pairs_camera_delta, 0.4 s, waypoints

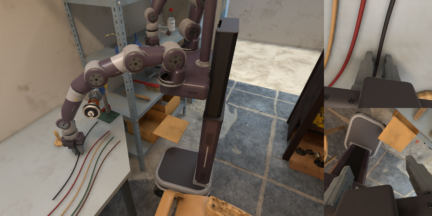R -47 -297 1116, 3 78 62, -29 -59 76, 94. L -431 228 1000, 3 78 62, -100 8 -5, 21. Base. Camera 1599, -3 -78 -62

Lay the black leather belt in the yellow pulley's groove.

R: position x=-1 y=+0 z=+0 rotation rx=+0.0 ry=+0.0 rz=+0.1 | L: position x=+0 y=+0 z=+0 rotation rx=+0.0 ry=+0.1 rz=-0.1 grip=-11 | base forward=+0 left=+0 turn_left=+0.0
